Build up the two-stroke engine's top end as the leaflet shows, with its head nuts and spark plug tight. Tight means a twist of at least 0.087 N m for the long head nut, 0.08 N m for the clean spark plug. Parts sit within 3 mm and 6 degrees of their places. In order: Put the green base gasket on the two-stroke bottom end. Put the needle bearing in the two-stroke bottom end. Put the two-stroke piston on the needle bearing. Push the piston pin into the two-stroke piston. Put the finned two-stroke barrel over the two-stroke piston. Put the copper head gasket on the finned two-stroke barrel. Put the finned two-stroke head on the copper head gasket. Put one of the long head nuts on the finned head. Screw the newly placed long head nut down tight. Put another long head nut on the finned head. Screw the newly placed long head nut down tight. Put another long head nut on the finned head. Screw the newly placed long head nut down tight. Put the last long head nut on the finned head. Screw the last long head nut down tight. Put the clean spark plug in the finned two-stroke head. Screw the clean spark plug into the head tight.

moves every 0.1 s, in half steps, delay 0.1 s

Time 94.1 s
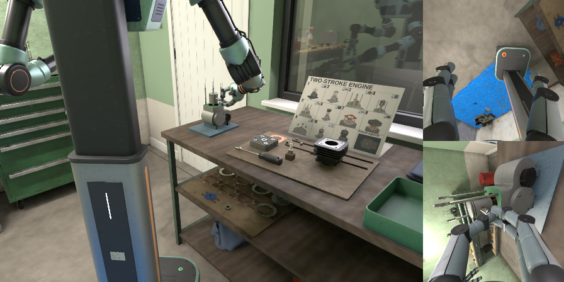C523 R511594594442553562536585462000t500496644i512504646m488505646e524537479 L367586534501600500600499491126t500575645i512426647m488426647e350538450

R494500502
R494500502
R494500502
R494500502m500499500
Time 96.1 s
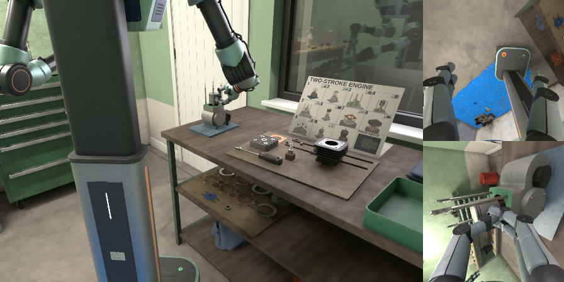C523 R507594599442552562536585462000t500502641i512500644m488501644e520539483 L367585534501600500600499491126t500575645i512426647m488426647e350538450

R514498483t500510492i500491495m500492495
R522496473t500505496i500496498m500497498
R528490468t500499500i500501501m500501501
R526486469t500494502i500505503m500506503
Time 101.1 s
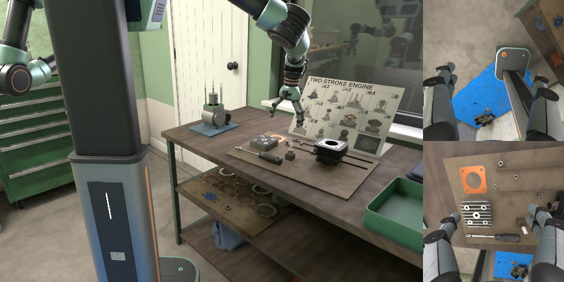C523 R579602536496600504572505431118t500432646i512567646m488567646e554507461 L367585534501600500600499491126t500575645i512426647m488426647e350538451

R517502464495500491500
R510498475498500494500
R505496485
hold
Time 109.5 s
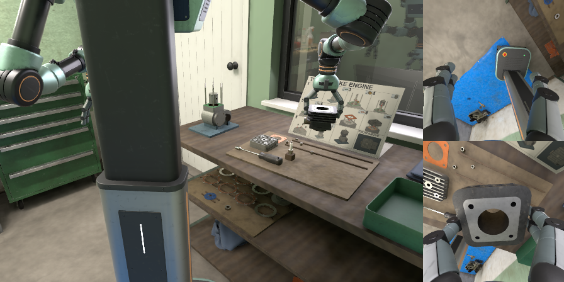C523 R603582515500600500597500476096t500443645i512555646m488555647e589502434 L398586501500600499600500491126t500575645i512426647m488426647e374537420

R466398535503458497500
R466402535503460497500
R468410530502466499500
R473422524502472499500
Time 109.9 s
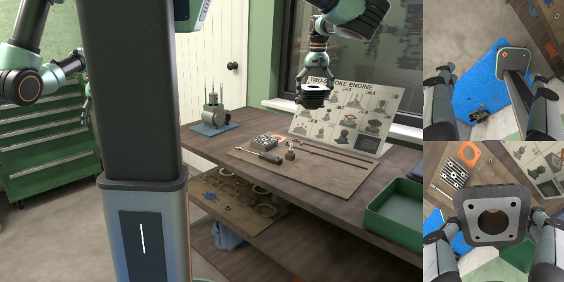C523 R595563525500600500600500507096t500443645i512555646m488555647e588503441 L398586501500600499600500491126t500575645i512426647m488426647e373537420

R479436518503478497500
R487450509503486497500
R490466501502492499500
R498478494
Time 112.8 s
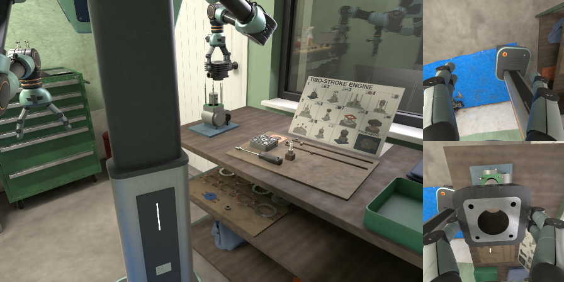C523 R506553601501600500573500568096t500443645i512555646m488555647e542509527 L354586480501600499591500542126t500575645i512426647m488426647e370537397

hold
hold
hold
R498494492
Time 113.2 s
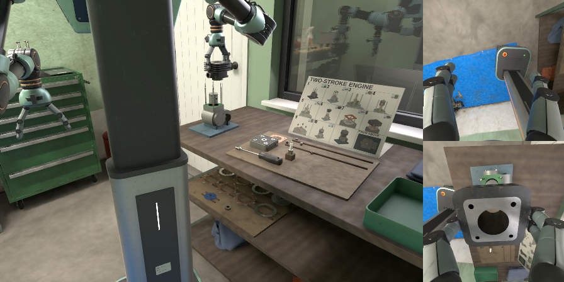C523 R507553601500600500573500568096t500443645i512555646m488555647e542509526 L354586479501600499591500542126t500575645i512426647m488426647e370537397

R492500491500500500500
R494498491
hold
R505488493
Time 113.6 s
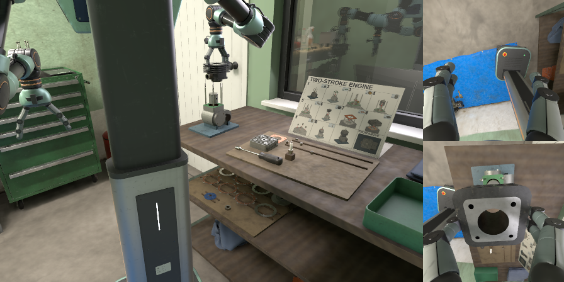C523 R505554601500600499573500569096t500443645i512555646m488555647e540511526 L354586480501600499591500542126t500575645i512426647m488426647e370537397

hold
hold
hold
hold
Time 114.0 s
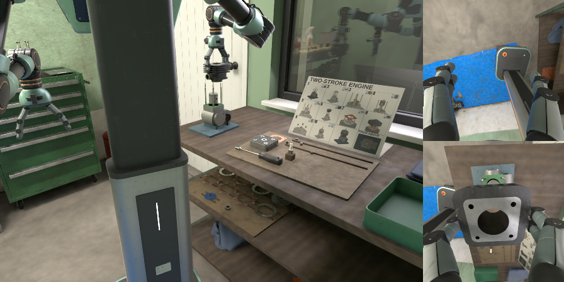C523 R505554601500600499573500569096t500443645i512555646m488555647e540511526 L354586479501600499591500542126t500575645i512426647m488426647e370537397

hold
hold
R500486490
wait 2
R503488493
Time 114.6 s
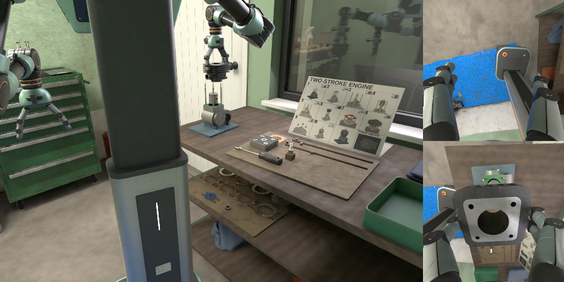C523 R505554600500600499573500569096t500443645i512555646m488555647e540511526 L354586479501600499591500542126t500575645i512426647m488426647e370537397

hold
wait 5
R493492504
R485496515
R478498521
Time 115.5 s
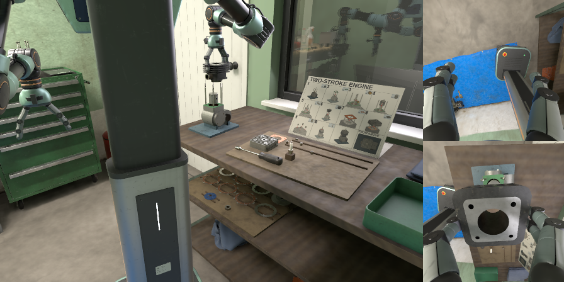C523 R504555602500600499573500569096t500443645i512555646m488555647e536514528 L354586479501600499591500542126t500575645i512426647m488426647e370537397

R481500516504500499500
R487504507
R498506498
R503504493
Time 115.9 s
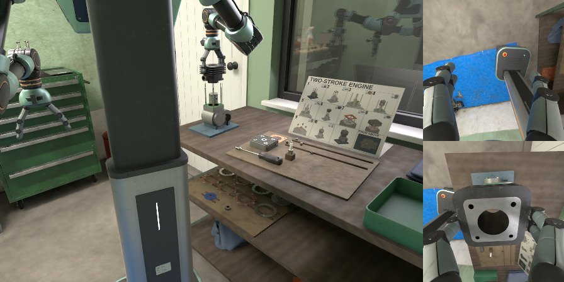C523 R500558606500600500573500569096t500443645i512555646m488555647e530518529 L354586480501600499591500542126t500575645i512426647m488426647e370537397

R505502493502502500500
hold
R499492494
hold
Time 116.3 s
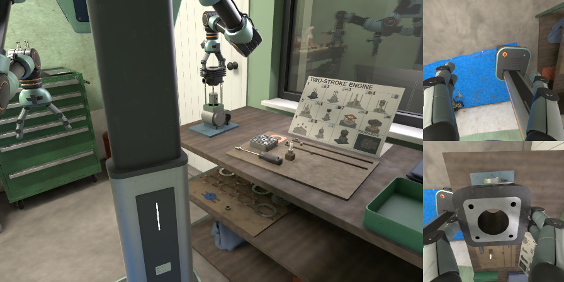C523 R501560606500600500573499569096t500443645i512555646m488555647e530519529 L354586479501600499591500542126t500575645i512426647m488426647e370537397

hold
hold
hold
R503492493
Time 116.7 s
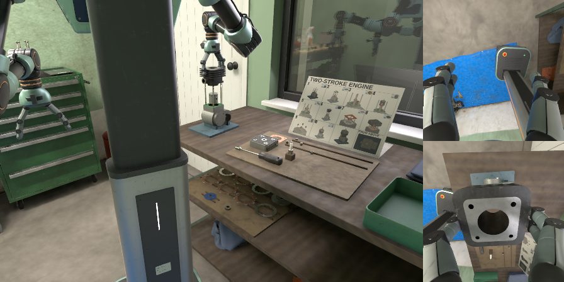C523 R501560606500600500573499569096t500443645i512555646m488555647e530519529 L354586479501600499591500542126t500575645i512426647m488426647e370537397

R503494493
R501496494
R501498494
R500500492
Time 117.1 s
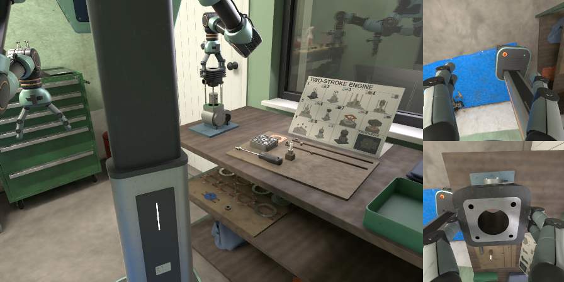C523 R501562606500600500573499569096t500443645i512555646m488555647e529520528 L354586479501600499591500542126t500575645i512426647m488426647e370537397

R500500492
R501500494
hold
hold
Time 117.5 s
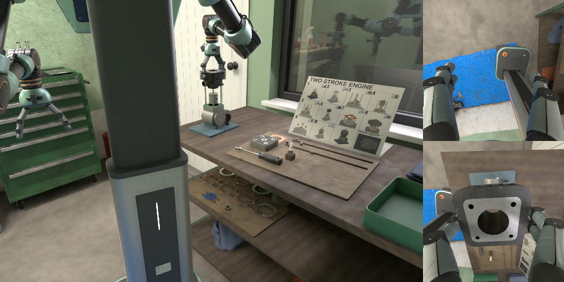C523 R501564606500600500573499568096t500443645i512555646m488555647e529520528 L354586479501600499591500542126t500575645i512426647m488426647e370537397

hold
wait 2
R501504494
R501516494
R500518492
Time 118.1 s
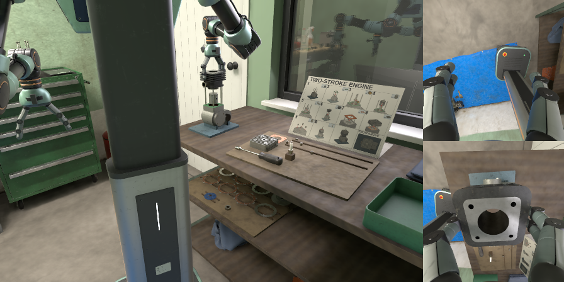C523 R501567606500600500573499569096t500443645i512555646m488555647e528521527 L354586479501600499591500542126t500575645i512426647m488426647e370537397

R501508494
R501498494
hold
hold
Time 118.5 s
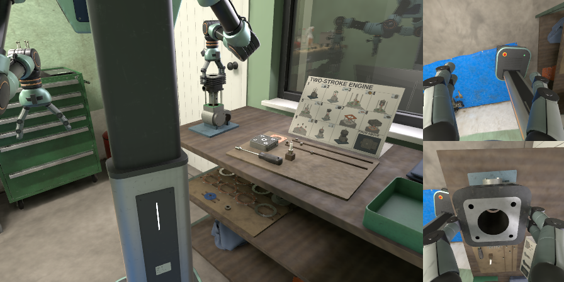C523 R501569606500600500573499568096t500443645i512555646m488555647e528522527 L354586479501600499591500542126t500575645i512426647m488426647e370537397

R501488494
R501492494
R501496494
R501498494
R501498494
R501498494
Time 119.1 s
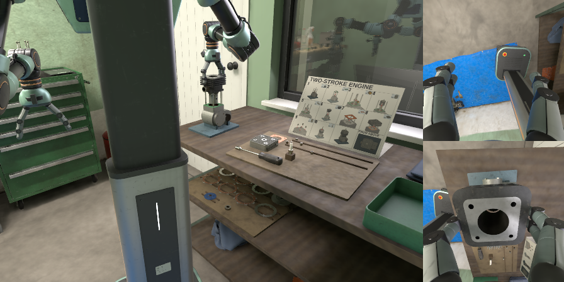C523 R501571606500600500573499568096t500443645i512555646m488555647e527523526 L354586479501600499591500542126t500575645i512426647m488426647e370537397

R501498494
R501498494
R501498494
hold
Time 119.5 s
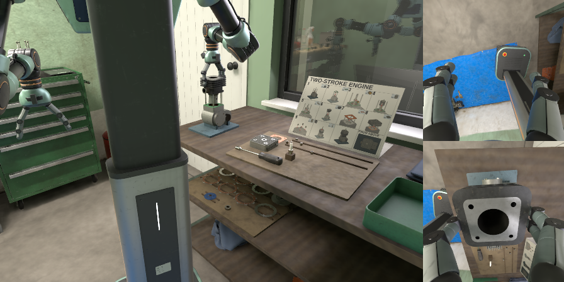C523 R501572606501600501573499569096t500443645i512555646m488555646e527524526 L354586479501600499591500542126t500575645i512426647m488426647e370537397

R501490496
R501490494
hold
hold
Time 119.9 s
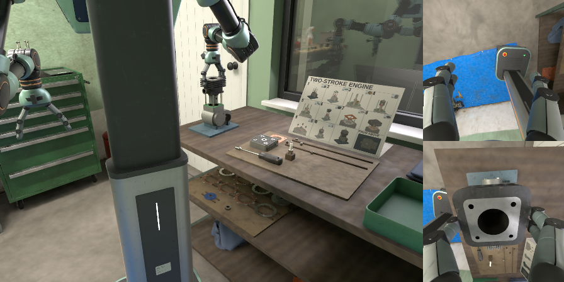C523 R501573606500600500573499569096t500443645i512555646m488555647e527524526 L354586480501600499591500542126t500575645i512426647m488426647e370537397

hold
R501486494
hold
hold
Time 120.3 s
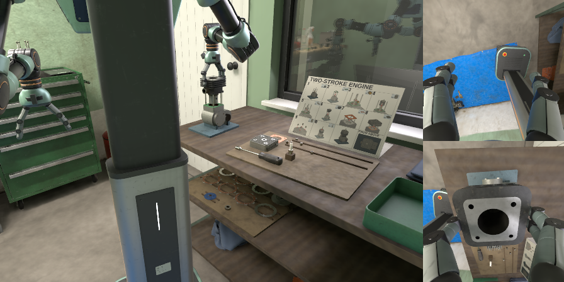C523 R501572606500600501573499569096t500443645i512555646m488555647e527523526 L354586479501600499591500542126t500575645i512426647m488426647e370537397

R501492494
R501494494
R501496494
R501496494
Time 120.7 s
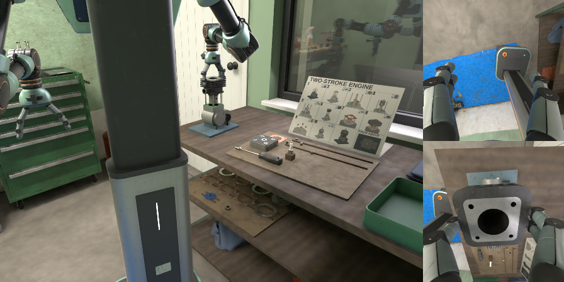C523 R501573606500600500573499569096t500443645i512555646m488555647e526524526 L354586479501600499591500542126t500575645i512426647m488426647e370537397

R501496494
R501496494
R501496494
R501496494
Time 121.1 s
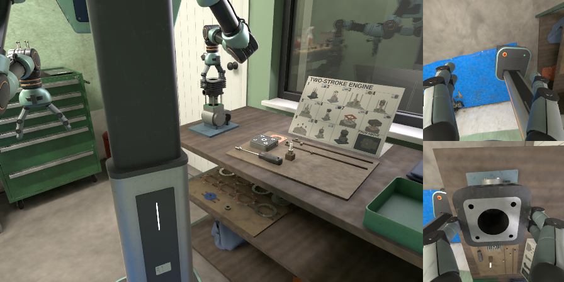C523 R501575606500600500573499568096t500443645i512555646m488555647e526524525 L354586479501600499591500542126t500575645i512426647m488426647e370537397

R501496494
R501496494
R501496494
R501496494
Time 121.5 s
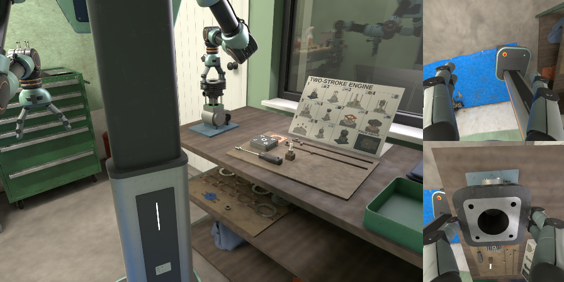C523 R501577606500600500573499568096t500443645i512555646m488555647e525525525 L354586479501600499591500542126t500575645i512426647m488426647e370537397

R501496494
R501496494
R501496494
R501496494
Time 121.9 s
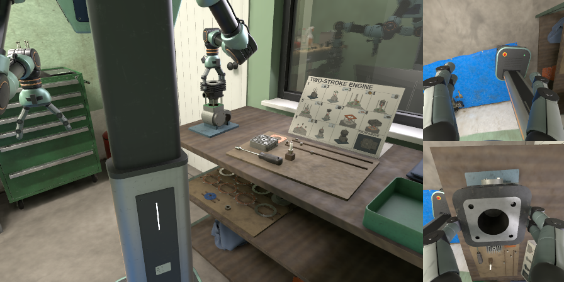C523 R501578606500600501573499569096t500443645i512555646m488555647e525525525 L354586479501600499591500542126t500575645i512426647m488426647e370537397

R501496494
R501496494
R501496494
R501496494
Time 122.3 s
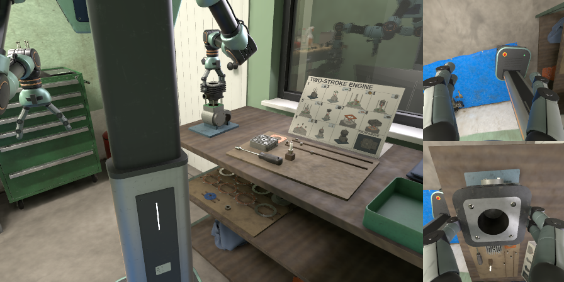C523 R501580606500600501573499569096t500443645i512555646m488555647e524526524 L354586479501600499591500542126t500575645i512426647m488426647e370537397

R501496494
R501496494
R501496494
R501496494
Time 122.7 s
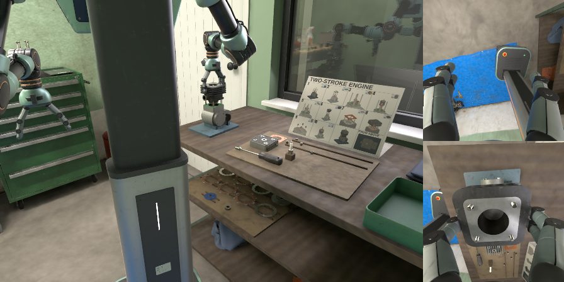C523 R501581606500600500573499568096t500443645i512555646m488555647e524527524 L354586479501600499591500542126t500575645i512426647m488426647e370537397

R501496494
R501496494
R501496494
R501496494
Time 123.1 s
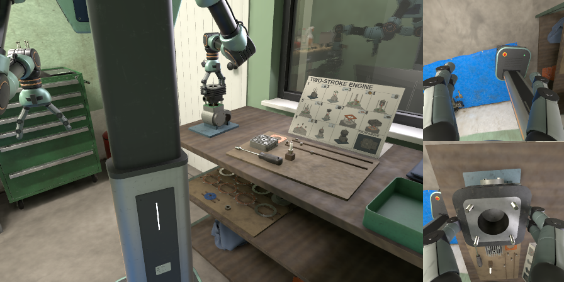C523 R501583606500600501573499568096t500443645i512555646m488555647e523527524 L354586479501600499591500542126t500575645i512426647m488426647e370537397

R501496494
R501496494
R501496494
R501496494
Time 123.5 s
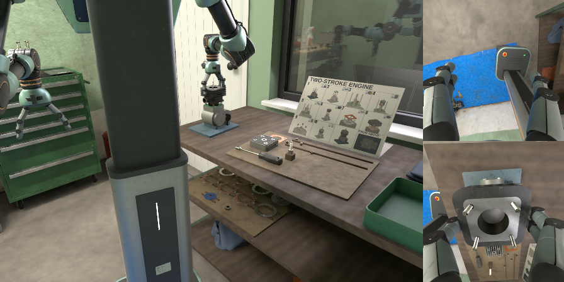C523 R501585606500600501573499569096t500443645i512555646m488555647e523527524 L354586479501600499591500542126t500575645i512426647m488426647e370537397

R501494494t500539497i500469498m500469498
R501494494
R501494496
R501496496
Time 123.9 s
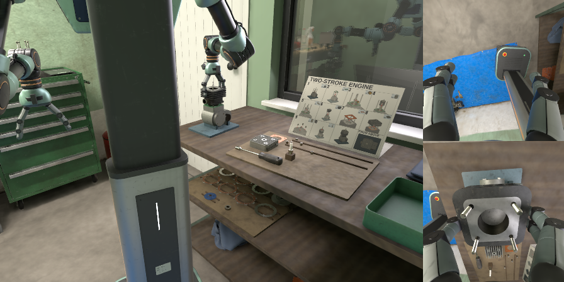C523 R501586606500600501573499569096t500443646i512555646m488555647e522528524 L354586479501600499591500542126t500575645i512426647m488426647e370537397

R501494494
R501494494
R501494494
R501494494
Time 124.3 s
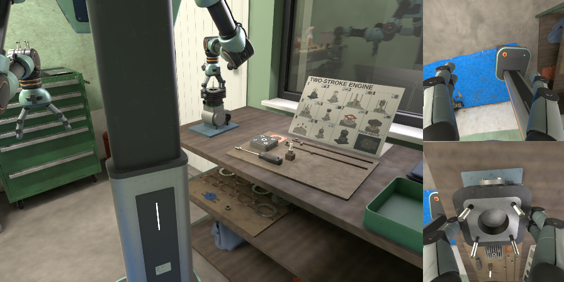C523 R501587606500600501573499568096t500443646i512555646m488555647e522528523 L354586479501600499591500542126t500575645i512426647m488426647e370537397

R501494494
R501496494
R501496494
R501494494
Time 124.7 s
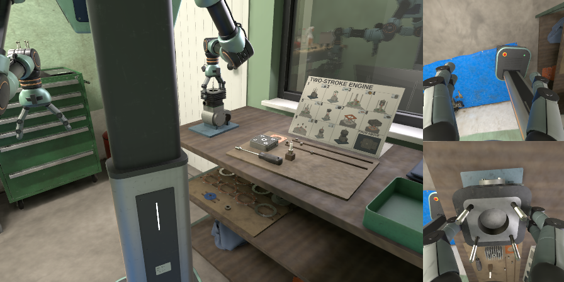C523 R501589606500600501573499568096t500443646i512555646m488555647e521529523 L354586479501600499591500542126t500575645i512426647m488426647e370537397

R501494494
hold
R501494496
R501496496
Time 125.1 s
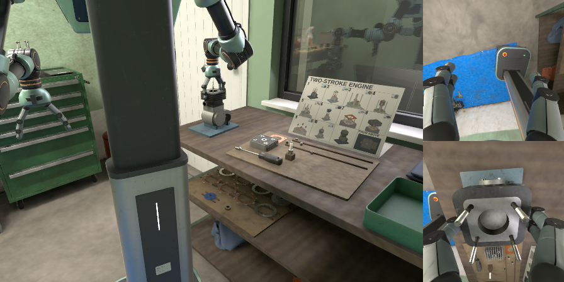C523 R501589606501600501573499568096t500443646i512555646m488555646e521529523 L354586479501600500591500542126t500575645i512426647m488426647e371537397

R501494494
R501492496
hold
R501490496
R503488493
hold
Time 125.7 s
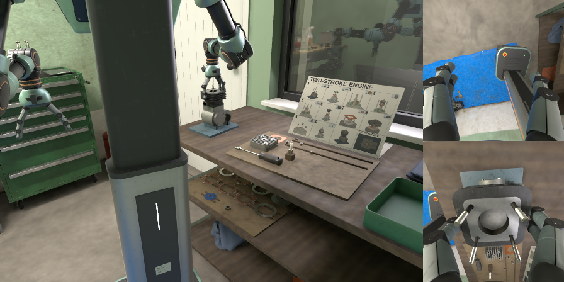C523 R501589606501600501573499568096t500443646i512555646m488555647e521529523 L354586479501600499591500542126t500575645i512426647m488426647e371537397

R502488491
R500486492
R498488492
R498492492
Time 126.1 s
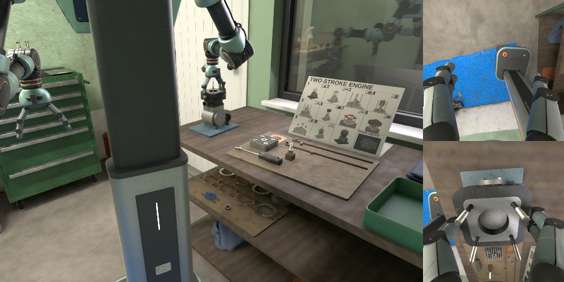C523 R501589606501600501573499569096t500443646i512555646m488555647e522529523 L354586480501600499591500542126t500575645i512426647m488426647e370537397

R500494492
R500496492
hold
hold
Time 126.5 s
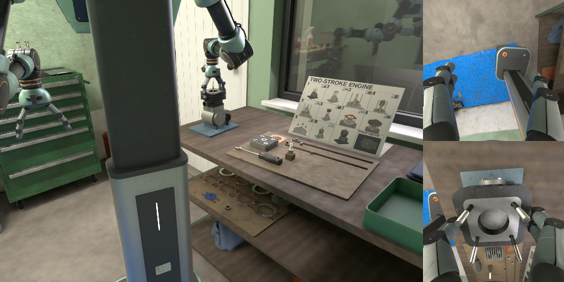C523 R501589606501600501573499569096t500443646i512556646m488556646e521529523 L354586479501600499591500542126t500575645i512426647m488426647e370537397

R500494492
R499492494
hold
R499490494
R499488496
R500490498
R500488498
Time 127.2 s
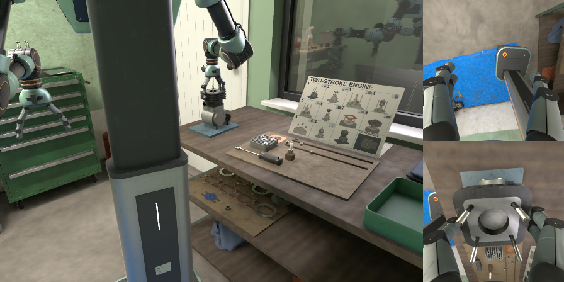C523 R500589606501600501573499568096t500443646i512556646m488556646e521529523 L354586479501600499591500542126t500575645i512426647m488426647e370537397

R504486497
R504490497
hold
R502492498
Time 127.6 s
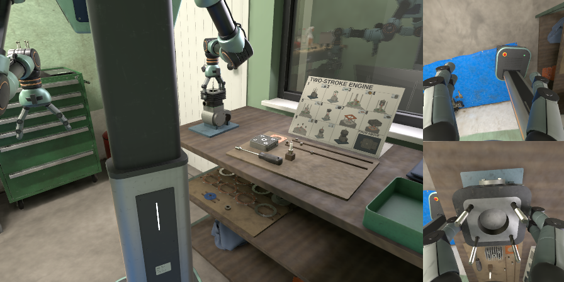C523 R501589606500600501573499569096t500443646i512555646m488555646e521529524 L354586479501600499591500542126t500575645i512426647m488426647e370537397

R502494498
R504494497
R504494499
R506492499
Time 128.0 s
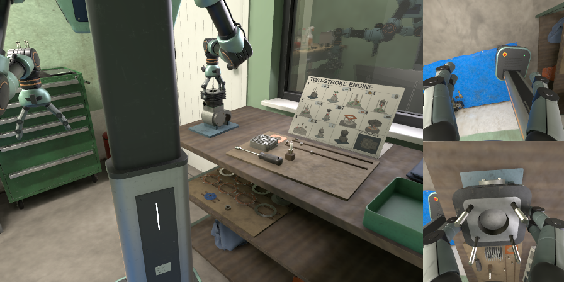C523 R501589606500600501573499569096t500443646i512555646m488555646e521529524 L354586479501600500591500542126t500575645i512426647m488426647e371537397

R505490497
R503490495
R503492495
R503494495
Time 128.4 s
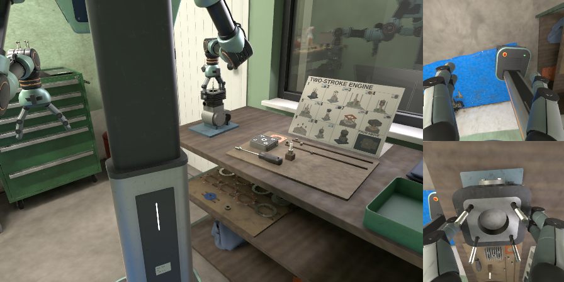C523 R501589606500600501573499569096t500443646i512555646m488555646e521529523 L354586479501600499591500542126t500575645i512426647m488426647e371537397

R503494493
R503496493
R505494493
R507492493
R507492493
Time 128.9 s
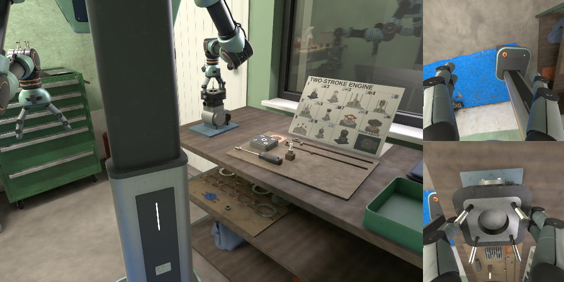C523 R501589606500600501573499569096t500443646i512555646m488555646e522528523 L354586479501600499591500542126t500575645i512426647m488426647e371537397

R506490489
R504490491
R503492493
hold
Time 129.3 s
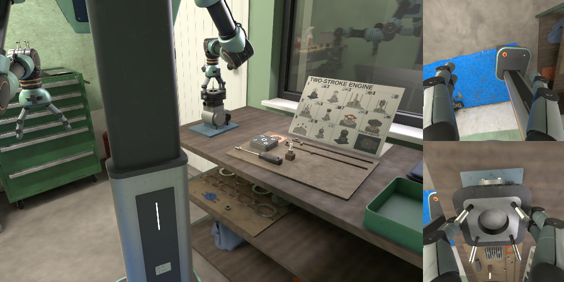C523 R501589606500600501573499569096t500443646i512555646m488555646e522528523 L354586479501600499591500542126t500575645i512426647m488426647e371537397

R503494493
R503496493
hold
R503498493
R501498494
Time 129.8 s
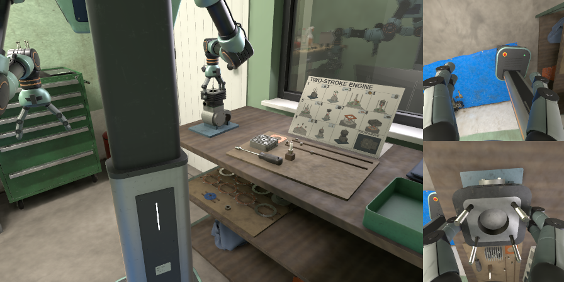C523 R501589606501600501573499569096t500443646i512556646m488556646e522529523 L354586479501600500591500542126t500575645i512426647m488426647e371537397

R501496494
hold
R503494493
R500492490
hold
R502490489
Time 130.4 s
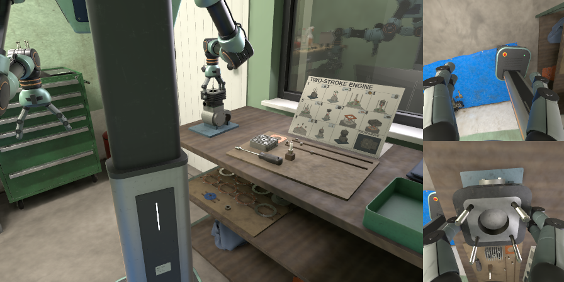C523 R501589606501600501573499569096t500443646i512556646m488556646e522529523 L354586480501600499591500542126t500575645i512426647m488426647e371537397

R500488490
R498490492
hold
R499492494
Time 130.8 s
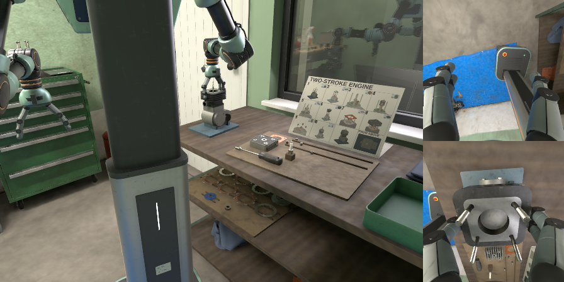C523 R501589606501600501573499569096t500443646i512556646m488556646e522529523 L354586479501600499591500542126t500575645i512426647m488426647e370537397

R499494494
hold
R498494492
R496492493
hold
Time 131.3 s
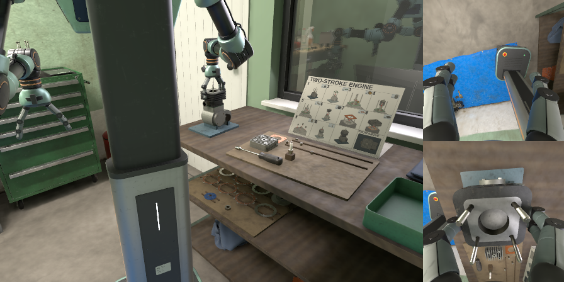C523 R500589606501600501573499569096t500443646i512556646m488556646e521529523 L354586479501600499591500542126t500575645i512426647m488426647e370537397

R499492494
hold
hold
R499494496
hold
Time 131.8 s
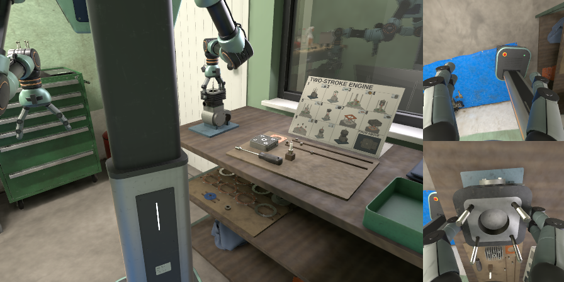C523 R500589606501600501573499569096t500443646i512556646m488556646e521529523 L354586479501600499591500542126t500575645i512426647m488426647e370537397

hold
R495492497
hold
R496490499
R498488498
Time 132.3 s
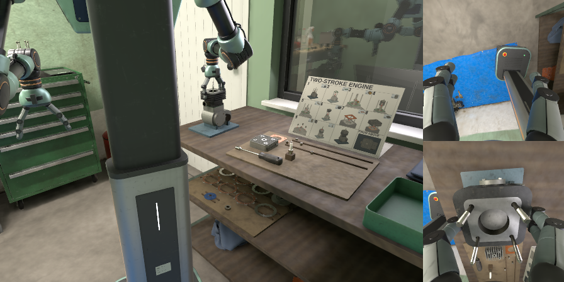C523 R500589606501600501573499569096t500443646i512556646m488556646e521529523 L354586479501600499591500542126t500575645i512426647m488426647e370537397

R500488498
R499490496
R499492496
hold
R500494498
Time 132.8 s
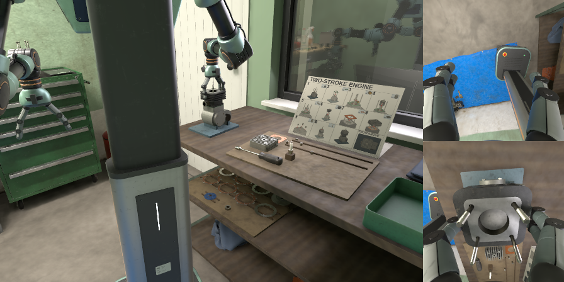C523 R500589606501600501573499569096t500443646i512556646m488556646e521529523 L354586479501600499591500542126t500575645i512426647m488426647e370537397

R500492500
R500490502
hold
R503488504
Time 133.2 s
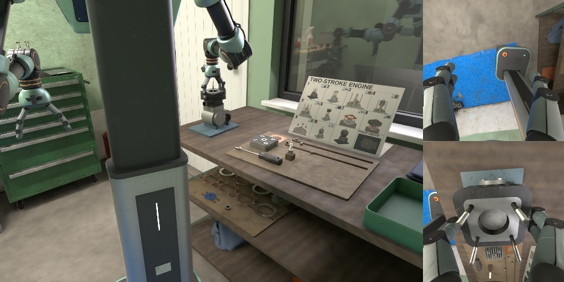C523 R500589606501600500573499569096t500443646i512556646m488556646e520529524 L354586479501600500591500542126t500575645i512426647m488426647e370537397

R502486500
R502490498
hold
R502492498
R501494496
